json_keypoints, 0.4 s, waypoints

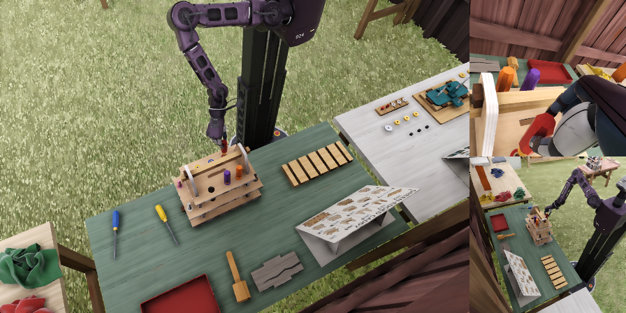R 285 -483 328, 24 12 -96, 64 -77 6, 12, tips 13 22 104, 12 54 106, 6 38 53, -8 36 47, -18 35 43. Base. Camera 821 -780 1300, -42 27 -87, 53 85 1
{"arm": {"points": [256.3, -497.0, 443.8, 274.8, -470.8, 327.0, 295.0, -495.2, 329.1], "thumb": [12.5, 21.7, 104.0], "index": [12.4, 54.0, 106.2], "middle": [5.9, 37.9, 52.8], "ring": [-8.1, 35.9, 47.2], "little": [-18.4, 34.9, 42.7]}, "base": [0.0, 0.0, 0.000]}

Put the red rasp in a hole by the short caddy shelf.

{"arm": {"points": [255.9, -497.6, 413.8, 278.1, -476.1, 297.5, 290.8, -491.5, 298.7], "thumb": [14.0, 34.4, 100.6], "index": [14.1, 40.2, 102.2], "middle": [5.8, 37.8, 53.4], "ring": [-8.1, 36.0, 47.1], "little": [-18.2, 34.9, 42.6]}, "base": [0.0, 0.1, 0.000]}
